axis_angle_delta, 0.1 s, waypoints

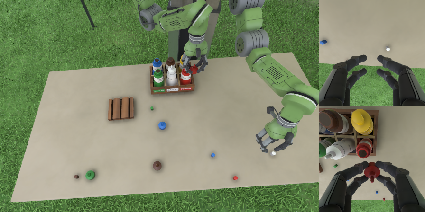R 283 42 943, 14 5 -99, -29 96 1, 15, tips 19 -15 146, 18 16 146, -18 18 146, -18 -17 146. L 578 371 885, 26 8 -96, -28 96 0, 23, tips 19 20 147, 18 -20 147, -18 -20 147, -18 20 146. Base. Camera 839 18 1595, -45 -13 -88, -18 98 -5

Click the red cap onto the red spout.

right position: -2.7 -3.2 -0.1; rotation: -0.19 0.16 -0.97 2.6; gripper: 0.1; thumb: 0.0 0.6 -0.2; index: 0.0 -1.0 -0.3; middle: 0.0 -0.9 -0.2; ring: 0.0 0.9 -0.3
left position: 6.3 -4.2 -3.2; rotation: 0.18 -0.64 -0.75 3.0; gripper: 2.4; thumb: 0.0 0.0 0.0; index: 0.0 -0.1 0.0; middle: 0.0 0.0 0.0; ring: 0.0 0.0 0.0
base: 0.0 0.0 0.0
